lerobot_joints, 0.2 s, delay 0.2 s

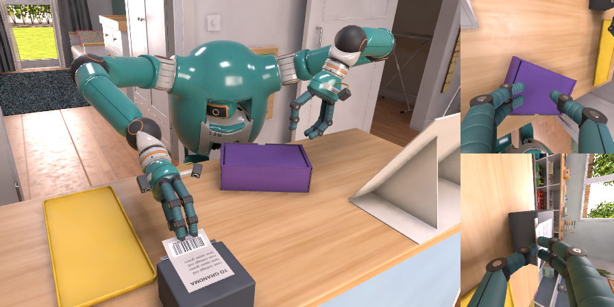R joints 125 68 -102 77 -123 17 -125, 820 -222 888, 85 27 -45, 43 14 89, 0, tips 0 -7 145, 12 7 146, -12 7 146. L joints 139 73 -87 95 -56 73 -32, 550 103 961, 6 -43 -90, 11 -89 44, 39, tips 0 29 145, 12 -27 146, -12 -28 146. Torso joints 308. Base. Camera 1309 -261 1269, -88 21 -42, 21 98 3
{"right_j1.pos": 125.4, "right_j2.pos": 67.7, "right_j3.pos": -102.2, "right_j4.pos": 77.1, "right_j5.pos": -122.5, "right_j6.pos": 17.4, "right_j7.pos": -124.9, "right_grip.pos": 0, "right_thumb_x.pos": 0.0, "right_thumb_y.pos": -6.8, "right_thumb_z.pos": 144.7, "right_index_x.pos": 11.5, "right_index_y.pos": 7.2, "right_index_z.pos": 146.0, "right_middle_x.pos": -11.5, "right_middle_y.pos": 7.1, "right_middle_z.pos": 146.2, "left_j1.pos": 139.1, "left_j2.pos": 72.7, "left_j3.pos": -86.6, "left_j4.pos": 95.3, "left_j5.pos": -55.8, "left_j6.pos": 72.7, "left_j7.pos": -31.5, "left_grip.pos": 31, "left_thumb_x.pos": 0.0, "left_thumb_y.pos": 28.8, "left_thumb_z.pos": 145.1, "left_index_x.pos": 11.5, "left_index_y.pos": -27.4, "left_index_z.pos": 146.3, "left_middle_x.pos": -11.5, "left_middle_y.pos": -27.5, "left_middle_z.pos": 146.3, "t1.pos": 307.7, "forward.pos": 0.0, "left.pos": 0.0, "turn_left.pos": 0.0}

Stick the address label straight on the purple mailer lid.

{"right_j1.pos": 137.9, "right_j2.pos": 66.0, "right_j3.pos": -111.7, "right_j4.pos": 72.9, "right_j5.pos": -87.6, "right_j6.pos": 23.3, "right_j7.pos": -152.3, "right_grip.pos": 0, "right_thumb_x.pos": 0.0, "right_thumb_y.pos": 1.8, "right_thumb_z.pos": 140.0, "right_index_x.pos": 11.5, "right_index_y.pos": -0.8, "right_index_z.pos": 142.4, "right_middle_x.pos": -11.5, "right_middle_y.pos": -0.4, "right_middle_z.pos": 142.7, "left_j1.pos": 139.2, "left_j2.pos": 72.7, "left_j3.pos": -86.6, "left_j4.pos": 95.2, "left_j5.pos": -55.8, "left_j6.pos": 72.8, "left_j7.pos": -31.5, "left_grip.pos": 31, "left_thumb_x.pos": 0.0, "left_thumb_y.pos": 29.1, "left_thumb_z.pos": 145.2, "left_index_x.pos": 11.5, "left_index_y.pos": -27.4, "left_index_z.pos": 146.2, "left_middle_x.pos": -11.5, "left_middle_y.pos": -27.2, "left_middle_z.pos": 146.4, "t1.pos": 306.6, "forward.pos": -0.2, "left.pos": 0.1, "turn_left.pos": 0.0}
